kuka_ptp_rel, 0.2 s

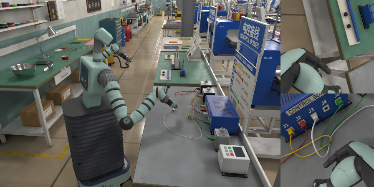R joints 3 49 18 125 70 -92 149, 481 -400 99, 67 54 -50, 25 -80 -54, 16, tips 13 19 105, 13 60 105, 6 36 62. L joints 19 66 23 98 -114 100 -116, 498 399 225, 27 -93 -25, -51 -36 78, 16, tips 13 -19 104, 13 -60 105, 5 -37 62. Torso joints 196. Base. Camera -330 -1496 815, 40 81 -42, 89 -45 -3

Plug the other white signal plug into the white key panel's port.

R: PTP_REL {A1 1.44, A2 0.86, A3 -4.44, A4 2.17, A5 -6.85, A6 -0.10, A7 -4.66}
R: GRIP(16.4)
